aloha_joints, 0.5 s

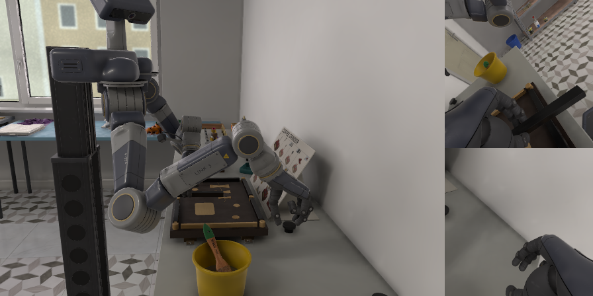R joints 73 48 -49 95 51 -86 -12, 488 -419 182, 1 1 -100, 100 10 1, 30, tips 15 24 124, 24 69 125, 7 69 125, -10 40 66, -21 39 59. L joints 25 37 -88 118 47 -77 -9, 249 -81 114, 1 0 -100, 2 100 0, 10, tips 15 -32 124, 24 -57 125, 7 -57 125, -10 -43 56, -22 -41 51. Torso joints 607. Base. Camera 246 -1131 555, 11 96 -26, 99 -11 2
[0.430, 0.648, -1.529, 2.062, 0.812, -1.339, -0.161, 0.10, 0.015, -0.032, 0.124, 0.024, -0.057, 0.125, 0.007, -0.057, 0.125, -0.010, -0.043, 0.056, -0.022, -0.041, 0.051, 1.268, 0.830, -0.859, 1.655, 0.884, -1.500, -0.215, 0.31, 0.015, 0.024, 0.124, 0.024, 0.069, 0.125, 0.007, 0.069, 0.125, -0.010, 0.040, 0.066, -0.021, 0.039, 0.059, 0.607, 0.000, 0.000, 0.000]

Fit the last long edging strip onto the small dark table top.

[0.435, 0.647, -1.531, 2.065, 0.812, -1.339, -0.162, 0.00, 0.016, -0.050, 0.118, 0.022, -0.047, 0.122, 0.005, -0.047, 0.121, -0.010, -0.043, 0.056, -0.022, -0.041, 0.051, 1.268, 0.830, -0.859, 1.659, 0.883, -1.502, -0.213, 0.31, 0.015, 0.024, 0.124, 0.024, 0.069, 0.125, 0.007, 0.069, 0.125, -0.010, 0.040, 0.066, -0.021, 0.039, 0.059, 0.607, 0.015, -0.087, 0.002]
